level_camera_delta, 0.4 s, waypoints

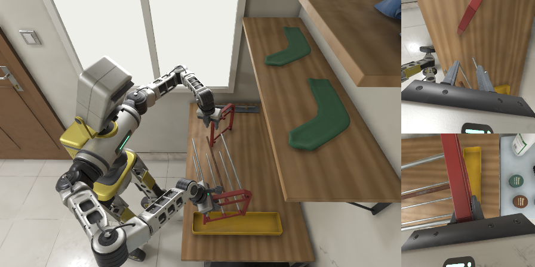R 65 911 409, 53 84 10, 21 -1 -98, 17. L 59 885 813, 17 98 8, 91 -13 -39, 41. Base. Camera 1163, 0 76 65, 100 0 0

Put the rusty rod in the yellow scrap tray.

R500499500501500500484 L496482428455468512500 B500500500
